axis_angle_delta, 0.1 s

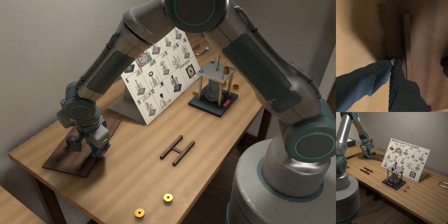R 531 274 23, 17 -17 -97, 99 3 16, 3. Base. Camera -65 611 695, 52 -58 -62, -75 -66 0

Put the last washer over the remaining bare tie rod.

position: -0.7 1.5 0.0; rotation: -0.03 0.03 1.00 2.0; gripper: 0.7
